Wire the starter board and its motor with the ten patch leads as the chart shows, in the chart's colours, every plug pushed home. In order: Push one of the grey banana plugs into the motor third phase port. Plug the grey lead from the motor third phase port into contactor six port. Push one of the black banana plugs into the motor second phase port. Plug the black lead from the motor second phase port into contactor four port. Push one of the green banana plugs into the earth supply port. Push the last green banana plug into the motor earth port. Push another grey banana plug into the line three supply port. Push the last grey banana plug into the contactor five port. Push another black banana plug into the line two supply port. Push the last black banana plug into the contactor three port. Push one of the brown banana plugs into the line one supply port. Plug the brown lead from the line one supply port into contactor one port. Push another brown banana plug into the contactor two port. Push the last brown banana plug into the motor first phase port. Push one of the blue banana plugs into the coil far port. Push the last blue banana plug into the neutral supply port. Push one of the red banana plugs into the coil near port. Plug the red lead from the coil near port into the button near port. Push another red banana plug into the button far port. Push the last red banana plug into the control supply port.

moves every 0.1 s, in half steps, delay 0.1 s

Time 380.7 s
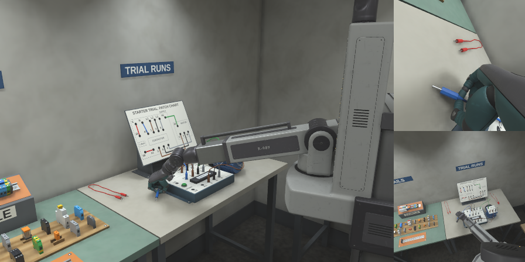C515 R454668588505597522403500525000t517540605i520552603m506536587r491532578l482532571e502613566

Rt501502497i501496497m500498496r500499496l501500497
Rl501499496
R500494503m500498496r500499496
R500488503m500498496r500499496l501499496
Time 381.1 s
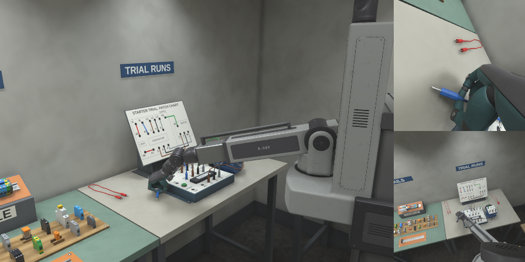C515 R454668588505597522403500525000t518539604i521551602m506535584r492531575l482531567e502613566

R500480500m500499496r500499496
R500474500m500499496r500499496
R498474501r500499496l501500498
R500476503m500500497
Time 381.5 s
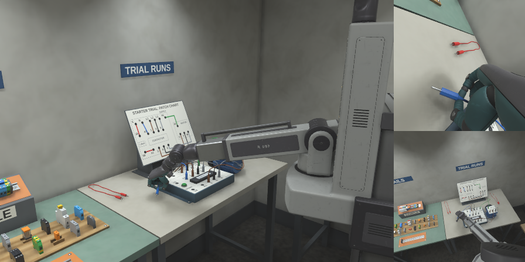C515 R454663588505597522403500525000t518539604i521551602m506533579r492530572l483531564e502610566

R500484503r500500497
hold
hold
hold
R505474509503504497500
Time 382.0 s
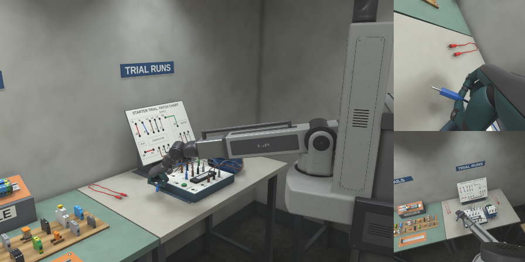C515 R454661588505597522403500525000t518539604i521551602m506533577r492529570l483530562e502607566

R512448518506512495500
R522446531516530487500
R528458541525548480500t500504498r500500498
R532464549531558478500i500496497m501500498r500500497l501501499
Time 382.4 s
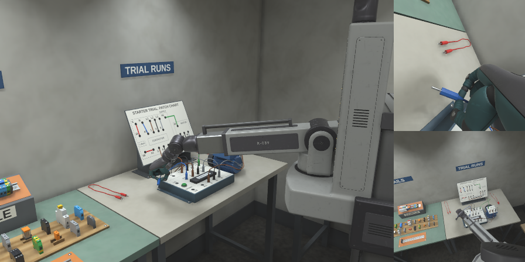C515 R457653592512596526407502536000t518539604i521551602m506533577r492529570l483530562e501600565

R533468550532560476500t500505497m501499496r500500496l501500498
R534472555534558475500t501506497i501495497r500499496l501500497
R534476555534558475500i501494496m500500496r499500496
R537480558534560475500t500507496m500500497r499500496l500500498
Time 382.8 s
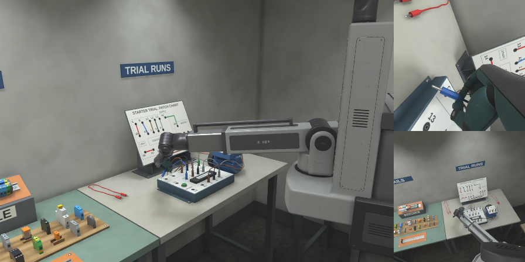C515 R465645603540584535431503572000t518539604i520551602m507533573r492529567l483531559e491598561

R538482559534558475500
R539488561531556475500
R538498559528552477500m500500499r500500498
R529518546520536484500t501507497
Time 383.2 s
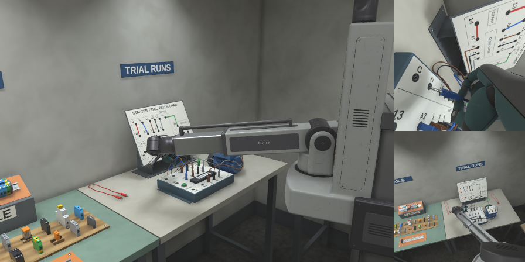C515 R474640614567568530467492594000t517539603i521550601m507533571r492529564l482531557e476604568

R518534529511518491500
R509528514t501506497i500495497
Rt501504498i500497498m500500501
Rt501503499m500500503r500501500l501500503
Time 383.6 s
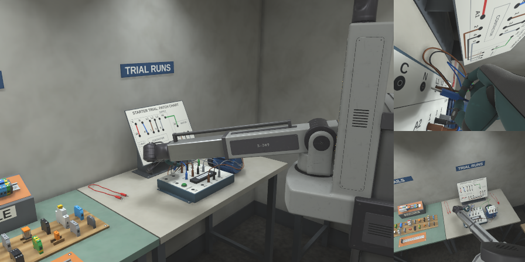C515 R479645621577560523482485597000t517540604i521550602m507533570r492529564l483531557e472612575

Rm500500504r500501502l501500504
Rm500500504r499501502
Ri499498498m500500503r499500502l501501503
hold
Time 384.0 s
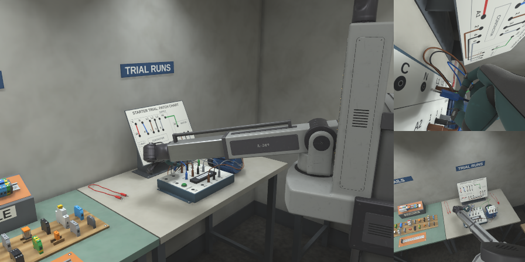C515 R479645621577560523482485597000t517539604i521550602m507533574r492530566l483530560e472613575

Rm500501502l501500502
hold
hold
hold
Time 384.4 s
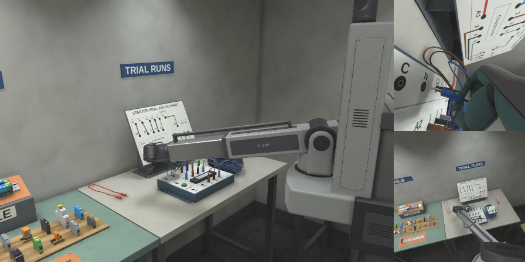C515 R479645621577560523482485597000t518539604i520551601m507533576r492529568l483531561e472613575

hold
hold
hold
R507508505503502503500
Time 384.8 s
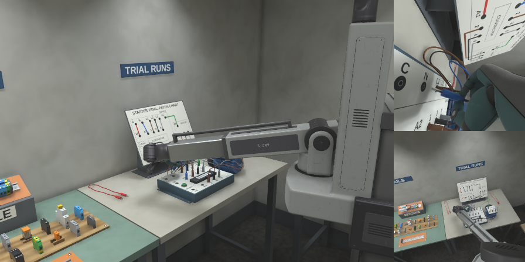C515 R479645621577560523482485597000t518539604i520551601m507533576r492529568l483530561e472613575

R511514507506504508500
R513516507509504508500
R513516507509504508500
R507510505505504506500
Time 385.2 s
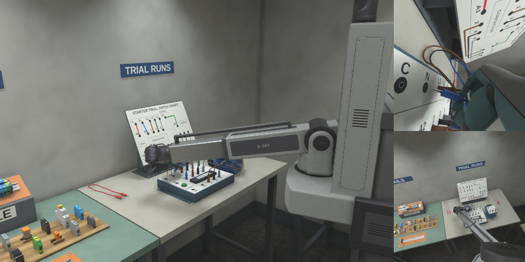C515 R481647622575562524485481597000t518539604i520551601m507533576r492529568l483530561e474615575

hold
hold
hold
hold
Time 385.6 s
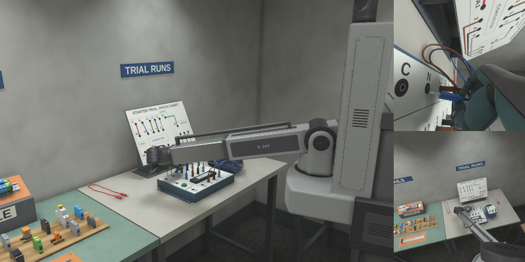C515 R482649622573563525487477597000t518540604i520551601m507533576r492529568l483530561e475616575

hold
R495500504t500503498m500500499
R491500508i501497498
Rr500500498l501501500
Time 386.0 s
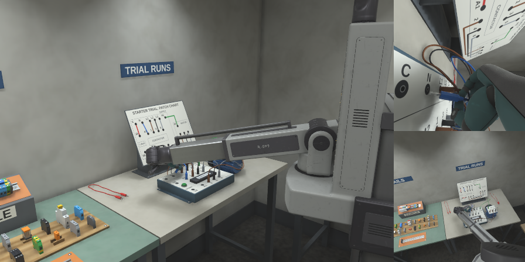C515 R481649622574563525487477597000t518540604i520551601m507533576r492529568l483530561e474616575

R498502504t501504498i501496498m500499498r500500497l501501499
Rt501505498m500499497r500500496l501500498
Rt501505497i500496497m500499496r500500496l501500498
Rt501506497i499496497r500500496l501500498
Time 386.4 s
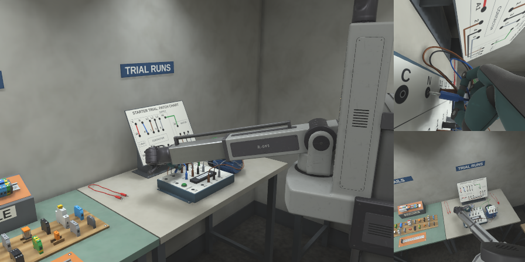C515 R481649623574563525487477597000t518540604i522550601m507533574r492529566l483531559e473616576

Ri500495497m500500497
hold
hold
Rt501507496l501500500
Ri501495496
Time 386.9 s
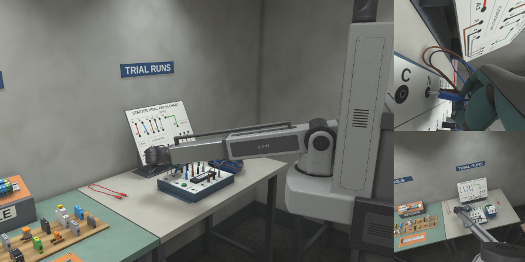C515 R481649623573563525487477597000t517540604i520550601m507533570r492529564l483531557e473616576

hold
hold
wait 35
R497504500
R497506500
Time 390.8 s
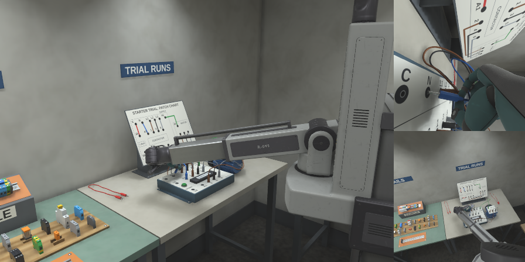C515 R481649623574563525487477597000t517540604i521550601m507533570r492529564l483531557e473616576

R497508500
R496508501
hold
hold
